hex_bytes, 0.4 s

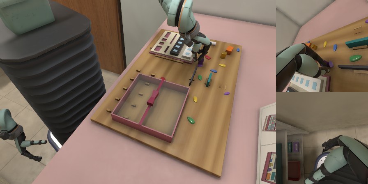R -427 704 312, 88 47 -3, -44 80 -41, 81, tips 13 -10 103, 18 89 104, 3 90 105. L 214 403 530, 0 100 0, -96 0 -27, 0, tips 12 -32 104, 14 -46 105, 6 -37 63. Base. Camera 1255, -2 74 67, 100 2 0

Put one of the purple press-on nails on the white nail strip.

8008008008008008000008008008008008008008008008008167B88068227F78A5E5D8018808007F478E800800800800800800800
